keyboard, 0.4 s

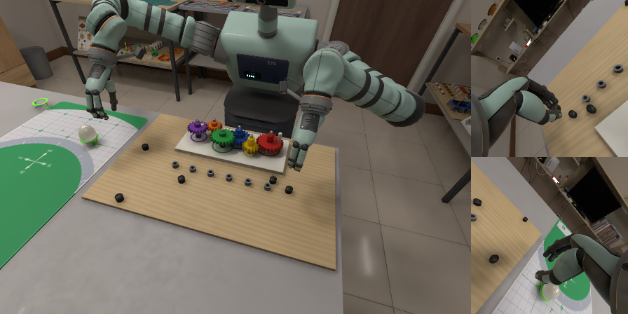R -319 356 556, 0 100 0, -29 0 -96, 28, tips 13 19 105, 20 60 105, 5 60 105. L 147 379 405, -1 100 -2, 29 2 96, 11, tips 13 -26 105, 21 -49 106, 5 -50 106. Base. Camera 482, 2 67 74, 100 -3 0

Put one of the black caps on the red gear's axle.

L> a24 r9 w91 x11
